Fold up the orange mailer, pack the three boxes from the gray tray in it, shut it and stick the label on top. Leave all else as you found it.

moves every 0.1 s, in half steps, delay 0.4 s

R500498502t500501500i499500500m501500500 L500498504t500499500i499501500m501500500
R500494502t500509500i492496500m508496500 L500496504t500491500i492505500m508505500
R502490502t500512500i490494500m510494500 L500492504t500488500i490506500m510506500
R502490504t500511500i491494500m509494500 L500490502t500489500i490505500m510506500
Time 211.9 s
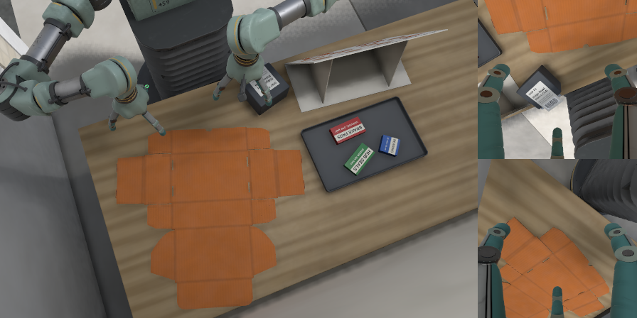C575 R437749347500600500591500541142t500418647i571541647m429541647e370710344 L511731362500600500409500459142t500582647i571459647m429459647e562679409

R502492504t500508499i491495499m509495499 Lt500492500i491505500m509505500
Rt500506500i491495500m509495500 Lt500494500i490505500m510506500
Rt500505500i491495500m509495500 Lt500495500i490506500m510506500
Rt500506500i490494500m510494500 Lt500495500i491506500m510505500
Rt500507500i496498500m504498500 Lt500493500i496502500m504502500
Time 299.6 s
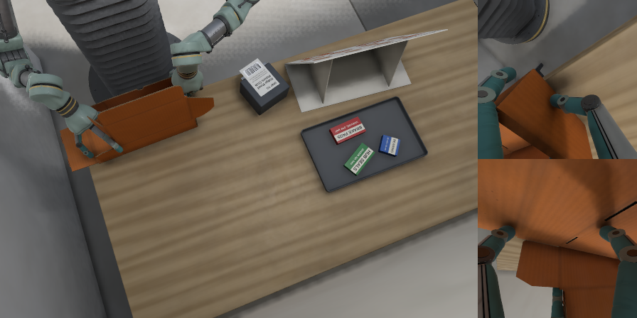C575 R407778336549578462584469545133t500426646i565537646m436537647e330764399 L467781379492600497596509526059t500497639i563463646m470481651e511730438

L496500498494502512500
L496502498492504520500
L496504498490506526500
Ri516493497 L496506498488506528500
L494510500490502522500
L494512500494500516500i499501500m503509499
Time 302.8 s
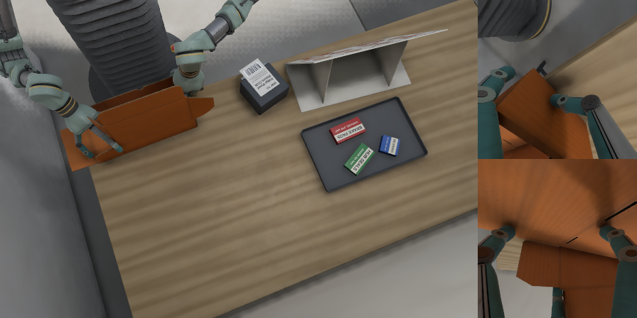C575 R407778336550578462583469545133t500426646i564537647m436538647e330764398 L467781379489599495596511525060t500496639i565464646m471480650e511730439

L502516502504494498500
L502520502
L502524504504494496500
Rt500499501i518493496m501500500 L502526504
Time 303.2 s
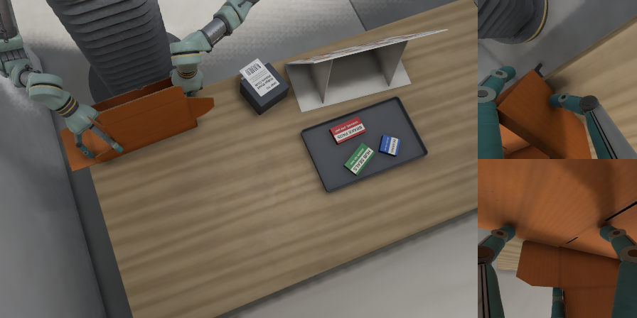C575 R407778336550578462584469545133t500426646i565538646m435537647e330764399 L467781379493600496596508526061t500495638i565464646m470479651e511730438

hold
L502524504
hold
Rm501501500
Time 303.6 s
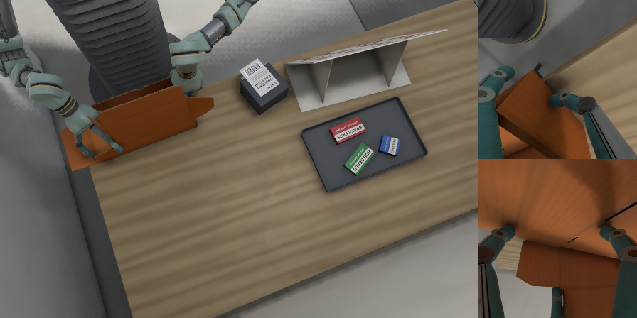C575 R407778336550578462583469545134t500425646i564538646m435537646e330764399 L467781379494600496596507527063t500495637i566463646m469478651e510731438

Rt500499500
Ri519493495
L500522504t500495496i498501501m501505500
L500516502t500501500i500501500m500501500
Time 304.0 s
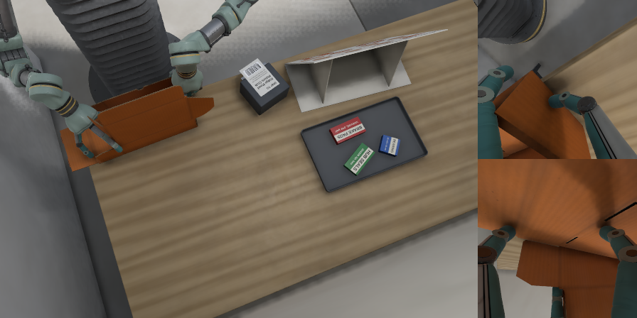C575 R407778336550578462583469545133t500426647i564537647m435537647e330764399 L468782379495600496596506527065t500494637i567462646m469478651e510731438

L498512500t500502500i501499500m499499500
L498506500t500503500i502498501m498499500
Rt500499499 L496502498504498498500t500503499i502497500m497499499
L494500498504502496500t500512502i502497501m495500498
L492498496504506494500t500531506i500498502m491499496
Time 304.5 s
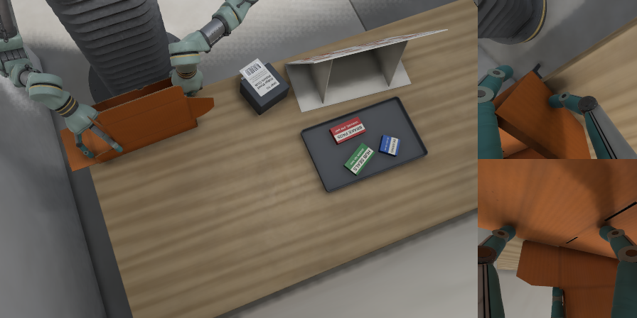C575 R407778336550578462583469545133t500426647i564537647m436537647e330764399 L467782379495600497596506528065t500495637i569463645m468476651e510731438

Rt500499500 L490498496502508492500t500540507i498498502m487497496
L488498496502508492500t500541506i495499503m486495497
L488498496502508492500t500531503i494500503m490496499
L490498496504506494500i494500503m495498500
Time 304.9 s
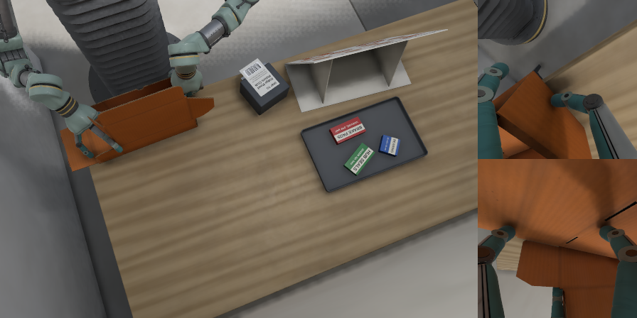C575 R407778336550578462583468545133t500425646i564537647m436537646e330764398 L467782379495600498596505527072t500504638i575459644m465476650e510730436

Rt500499501 Li494500502m499500500
Rm500500501 L496500496502502496500t500503500i494500502
hold
Ri519492494
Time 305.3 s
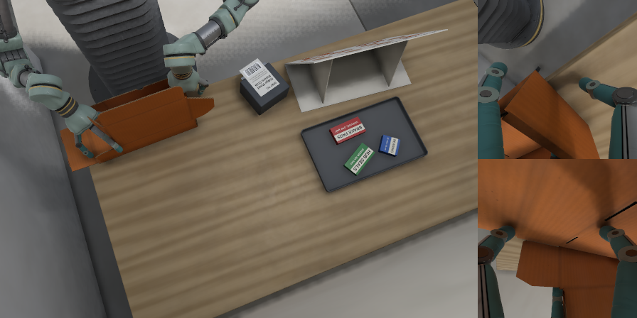C575 R407778336550578462583468545133t500425646i564537647m436537646e330764398 L465781379498600499598502522113t500552646i574458646m451471646e508729434

Rm501500500
hold
Li498500500
hold
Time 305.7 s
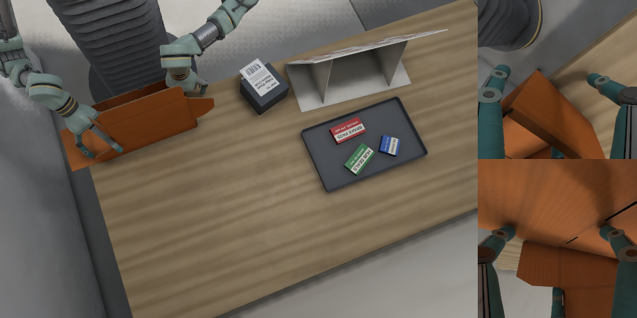C575 R407778336550578462584469545133t500426647i564537647m435538647e330764399 L464781379500600500598500520114t500556646i570459647m451472646e508729433

Li499500500
Rt500498500
Ri519492495 Li500499500
Li500499500
Li500499500
Rm501501499
hold
Li500499500
Rm500501500 Li500499500
Li499500500
Li499500500
Li499501500
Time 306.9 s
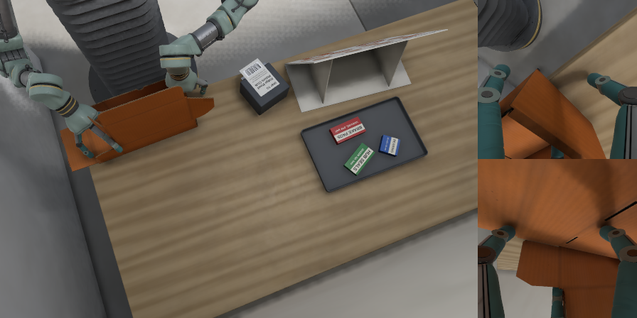C575 R407778336550578462584469545133t500425647i565537646m435537646e330764399 L464781379500600500598500520115t500557646i571458647m451472646e508729433

hold
L500500500
hold
Ri519492496
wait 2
Rm501501501
Rt500498499 Li499500501
Ri520493494
L500500498i499500501
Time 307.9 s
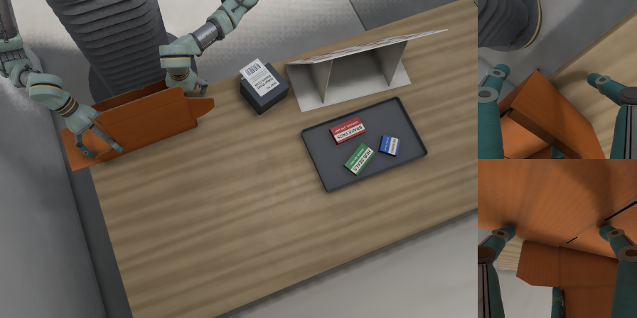C575 R407778336550578462583468545133t500426647i564537648m435538647e330764398 L465781379500600500598500520114t500557646i571459646m451472646e508729433

Rm501500500
Ri520493493
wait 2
Rt500498501m501500500
Li497501501
Rt500499501m501499500
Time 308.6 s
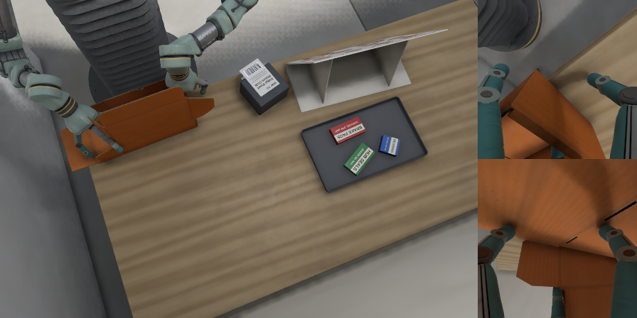C575 R407778336550578462583468545133t500425646i565537647m435538647e330764398 L465781379500600500598500520115t500557646i572459646m451472646e508729433

hold
hold
hold
Li499500501
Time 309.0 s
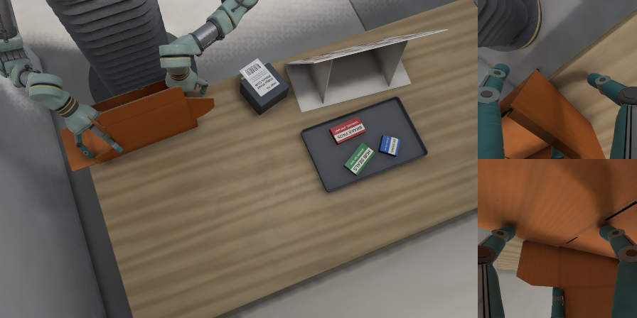C575 R407778336550578462584469545133t500426647i565537647m436537647e330764399 L465781379500600500598500520115t500557646i571459647m451472646e508729433

hold
Rm500501500
Rt500498499
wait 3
Rm501501500
hold
Li497501500
Ri519493494
Rt500498501
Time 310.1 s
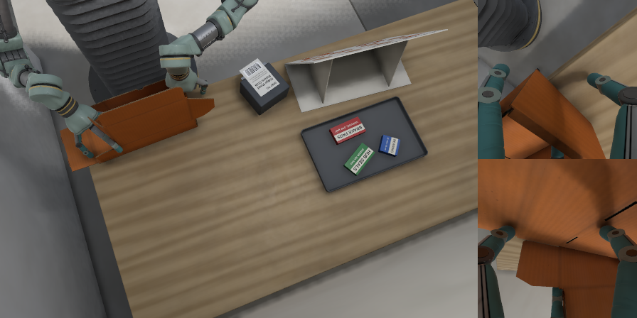C575 R407778336550578462583468545133t500426646i565537646m435537647e330764399 L465781379500600500598500520113t500557646i570460647m451472646e508729433

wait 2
Rt500498500 Li500500501
Lt500505500i499501500m502501500
L492478500490492498500t500497500i499501500m504502500
L482446500474480494500t500500501i492505503m507504500
L480426504456480488500t500498500i492504503m507504500e522480512
L488422510444488484500t500499500i492504503m506504500
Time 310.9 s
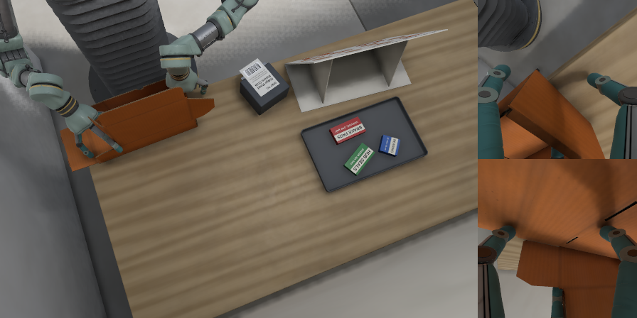C575 R407778336549578462584469545133t500426647i565537646m435537647e330764399 L465781379500600500598500520114t500558646i570459646m451472646e508729433

L500434516446488482500t500497500i493504502m505503500
L512448522458480482500t500506500i505497497m496498500
Rt500498499i519492495 L518466518484470486500t500501500i500500497m495497500
L522484514508464492500t500499500i507496497
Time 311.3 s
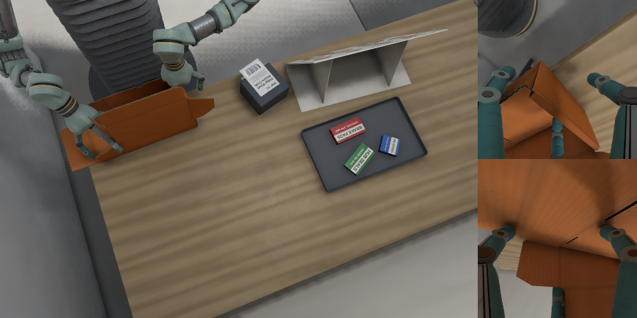C575 R407778336549578462584469545133t500426647i565537646m435537647e330764399 L463772379507598481596499529102t500556647i563464649m458476646e511726434

L516502506518470496500t500495500
L510516504t500496500
Rm502500500 L504524502
L500526502502496500500t500500499
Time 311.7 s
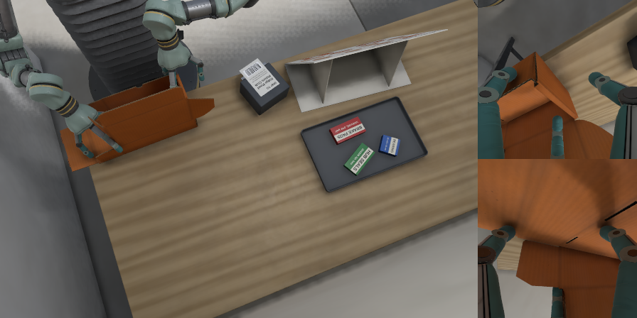C575 R407778336550578462584469545133t500425646i565537646m435537647e330764399 L466765381519593468591496542105t500557647i563463647m455474646e514721435

L500526502t500501500
Ri519492496 L502524500
Rt500499501
Rm501500501 Lt500497500i488507503m513506501
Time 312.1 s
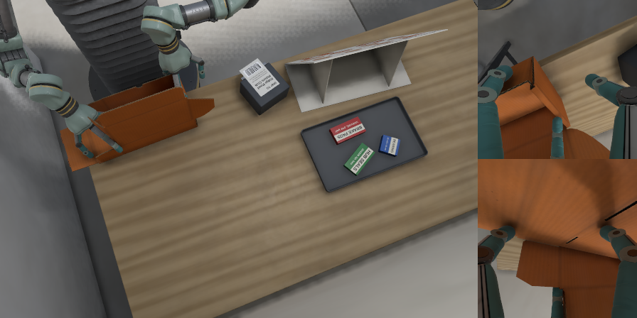C575 R407778336550578462583468545133t500425646i565537646m436537646e330764399 L467767382522594474587494549108t500554647i568461646m453474645e513720433

Lt500483498i469518504m529515496
Lt500470494i453527499m543523487
Ri519492494 Lt500473494i454526497m545524485
Lt500514502i501496498m505499502
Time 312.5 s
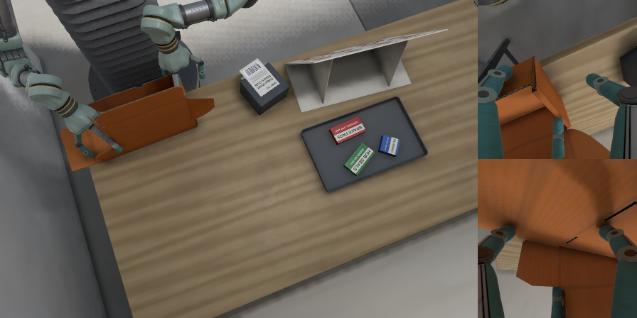C575 R406778336550578462583468545133t500426647i564537648m436537646e330764399 L466768382522593472587495550107t500554647i566462647m453474645e513721434

Li490501496m495493503
Ri519492494m500501500 Li489501495m492490504
Rt500498500 Li486502495m492491504
Li488501497m492492504
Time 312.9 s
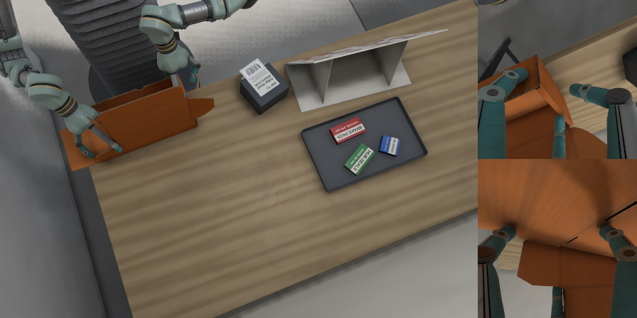C575 R406778336550577462583468545132t500426647i565538647m436537647e330764399 L465767381521593471587495549073t500530643i554475650m460481644e513721433

Ri520493493 Li488501498
R502536506t500503500i508495497m503499500 Li488501499m498496503
R508512502t500511499i494493499m509495499 Lm502501502
R510486494t500512500i490493500m506497500 Li489501501m503504501
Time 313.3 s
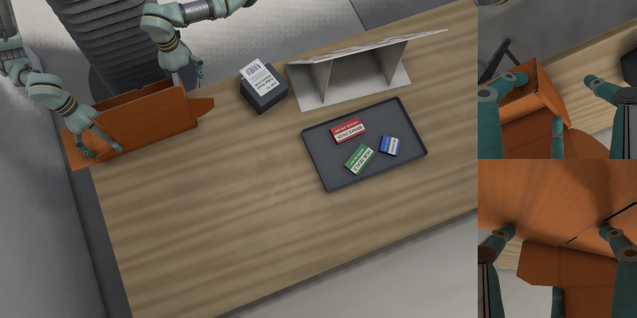C575 R407777336551577462583468546133t500425647i564537647m435537647e330764399 L466768383522593471587495549093t500552647i549474644m452472646e513722434

R498460484t500512501i488491501m499501500 Li490500502m505506500
R476438476t500507501i488493501 L500496500i494500502m504506499
R452434472t500504500i488494500e468468464 L496482508i504500503e500494496
R438442471502502496500t500503500i489494500e460468468 L494468514i506499502m502502499e504484494
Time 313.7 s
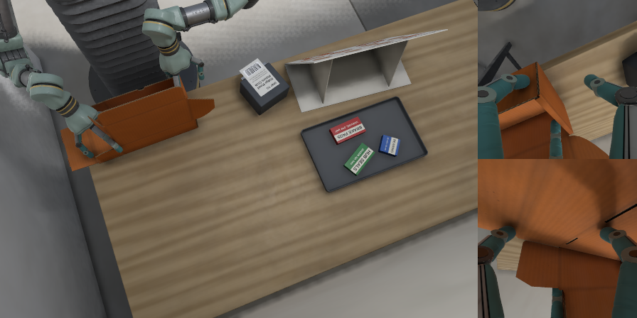C575 R407778336549579463584469546122t500433646i560535646m438534646e330764398 L467770382521595475587493549091t500552647i542475644m450468648e513722434

R436448483522516486500t500504499i489494500e456466472 L490454524i507499501m501501499
R438450497544530474500t500506499i490494500e450464474 L486446530502502502500
R444450510562542465500t500506500i496497500 L478428512510506510500
R448448516570548461500t500506500i496497500 L470418484520510520500
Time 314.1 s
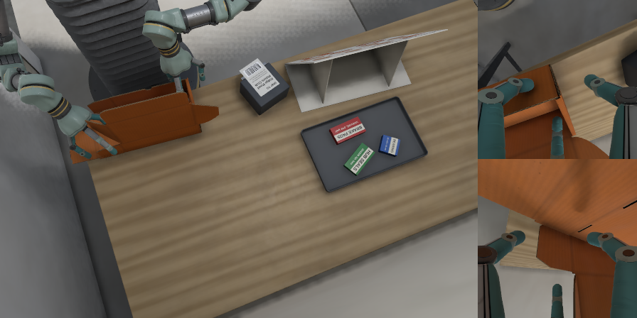C575 R402769331550578463583468546108t500441647i545526646m435537646e326759392 L467768382522594475587493550086t500552647i541474647m454474647e513721433

R456448526574550461500t500505500 L452432446528514526500i501500500
R464448538576548463500t500505500i498499500 L433462415530516530500e441492431
R479452560580544467500t500505500 L419498399530516528500e413526423
R493456582582542471500t500509500 L419526399526514526500
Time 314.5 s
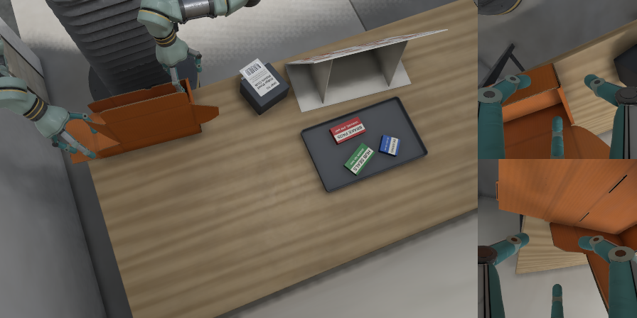C575 R393761332557578475582445517097t500447646i537521646m435537646e317753388 L464758384517596479588495547088t500552647i545474647m455474647e514712430

R507460598586538475500t500505499i491495498m511494502e454476508 L435564421518510518500
R523464604584536477500t500518497i475486492m530483502e468488510 L454598448
R559470599568528483500t500502501i501501501m505497500e506506500 L476628476
R597478585546518488500t500499501m503498498e548520486 L492634492
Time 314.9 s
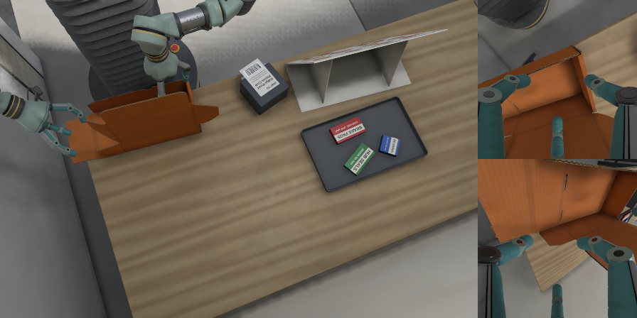C575 R389753340568573492568434469091t500455646i536520646m435537646e306746388 L452755370500600495592502539088t500552647i545474647m455474647e503712418

R626488541524508492500m503498498e594524465 L500612502498500498500
R630492497510504496500m507496499e616518453 L502580504498500494500
R596496479i502501500m510495500 L502556502500500492500
R550496478m510494500 L500542502502500492500
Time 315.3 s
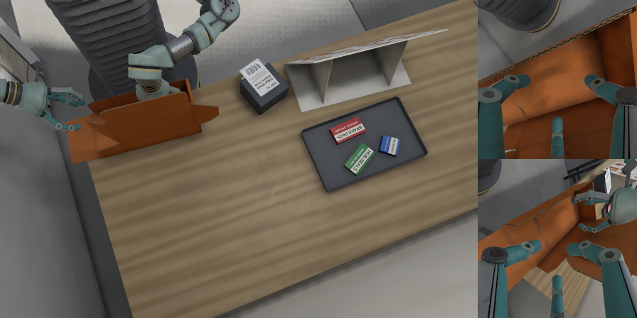C575 R396749356575566507553447434071t500462646i529517646m449529648e304746388 L446773363495600500593504537088t500552647i545474647m455474647e492726417

R502498466t500509499i489494497m510494499 L498526502
R472498446t500519495i476486491m522487494
R461498428t500498500i502501500m502499500 L500522506502500498500m499498501
R461500426 Lt500498500
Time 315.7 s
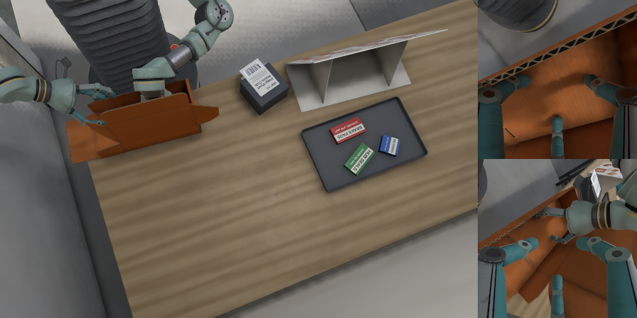C575 R413748355576564509551450430069t500460646i535520647m459524647e319748382 L446783362499600500593501537088t500553647i545474647m455475646e488733418

R471500426m490506503e506480480 L502522506
R483498426500500500500m493504501e520482476 Lt500497500m499497501
R501498428 Li500498501m498497501
R515498430m496503500
